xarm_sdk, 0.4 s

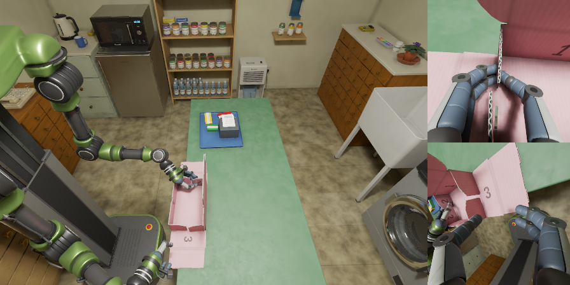R 452 -237 927, 29 51 -81, -19 -79 -57, 57, tips 0 -38 145, 12 37 147, -12 37 147. L 538 128 867, 76 -1 -65, -2 -100 0, 0, tips 0 5 144, 12 -8 145, -12 -8 148. Base. Camera 643 -489 1870, 0 67 -74, 100 -1 -1
right.set_servo_cartesian([452.2, -236.7, 926.8, -144.6, -7.5, -19.1])
right.set_gripper_position(387)
right.move_thumb(0.0, -37.8, 145.1)
right.move_index(11.5, 36.6, 146.5)
right.move_middle(-11.5, 36.7, 146.7)
left.set_servo_cartesian([537.9, 128.4, 866.6, 180.0, -49.8, -0.9])
left.set_gripper_position(0)
left.move_thumb(0.0, 5.5, 144.4)
left.move_index(11.5, -8.1, 144.6)
left.move_middle(-11.5, -8.0, 147.6)
base.move(0.0, 0.0, 0.0)

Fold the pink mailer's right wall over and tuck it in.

right.set_servo_cartesian([451.6, -250.9, 854.4, -144.7, -7.6, -18.7])
right.set_gripper_position(389)
right.move_thumb(0.0, -37.8, 145.3)
right.move_index(11.5, 36.4, 146.3)
right.move_middle(-11.5, 37.3, 146.7)
left.set_servo_cartesian([539.5, 128.0, 854.4, 179.9, -50.1, -1.0])
left.move_thumb(0.0, -21.6, 127.4)
left.move_index(11.5, 12.2, 136.2)
left.move_middle(-11.5, 18.3, 133.2)
